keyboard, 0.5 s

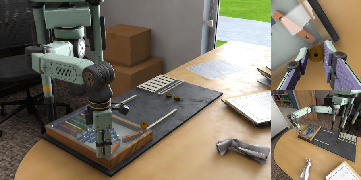R -110 591 858, -1 100 0, 27 1 -96, 25. Base. Camera 668, -1 42 91, 100 1 0

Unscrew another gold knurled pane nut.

> q59 x6
